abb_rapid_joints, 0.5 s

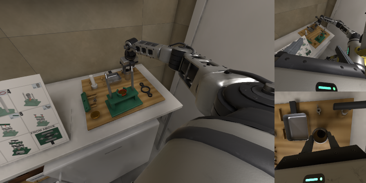R joints 77 47 -77 54 -103 68 12, 621 -426 87, 34 -3 -94, -10 -100 0, 46. L joints 107 60 -42 91 -48 93 -12, 357 214 558, 25 -83 -49, -96 -29 0, 110. Torso joints 470. Base. Head -42 43. Camera 102 -56 469, 54 -49 -68, -67 -74 0
T_ROB_R: MoveAbsJ [76.6,47.3,-76.5,53.8,-103.5,67.7,12.1], vmax, fine, tool0;
T_ROB_R: g_MoveTo 45.7;
T_ROB_L: MoveAbsJ [107.2,59.9,-42.4,91.3,-47.7,92.9,-11.9], vmax, fine, tool0;
T_ROB_L: g_MoveTo 110.0;
Set_torso [470.4];
Set_base [0.0,0.0,0.0];
Set_head [-41.9,42.9];

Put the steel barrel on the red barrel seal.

T_ROB_R: MoveAbsJ [80.2,53.1,-76.3,70.3,-105.1,75.0,23.0], vmax, fine, tool0;
T_ROB_R: g_MoveTo 35.5;
T_ROB_L: MoveAbsJ [107.2,60.0,-42.4,91.3,-47.7,92.9,-12.0], vmax, fine, tool0;
Set_base [0.1,0.0,0.0];
